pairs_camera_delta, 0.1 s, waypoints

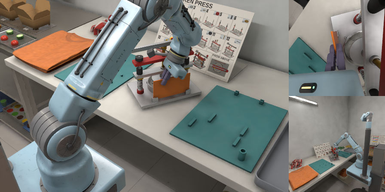R 70 -56 1139, -41 82 40, -36 -55 75, 3. Base. Camera 1580, -2 -81 -59

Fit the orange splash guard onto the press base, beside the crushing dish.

position x=+0 y=+6 z=+4 grip=-3 | base forward=+0 left=+0 turn_left=+0.0
